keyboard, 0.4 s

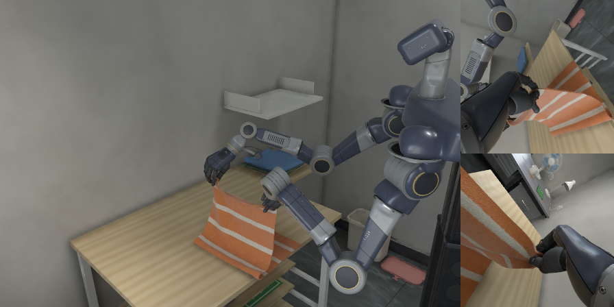R -84 686 1329, -35 93 14, -68 -15 -72, 0, tips 17 39 125, 21 51 126, 5 48 126, -12 47 122, -28 49 109. L 110 686 1106, -39 87 31, -59 2 -81, 0, tips 20 -68 115, 20 -78 125, 5 -37 119, -13 -58 121, -28 -60 110. Base. Camera 1735, -1 39 92, 100 3 0

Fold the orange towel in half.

R> d24 f24 w25 k3 j3 L> d25 f22 w27 k3 j2
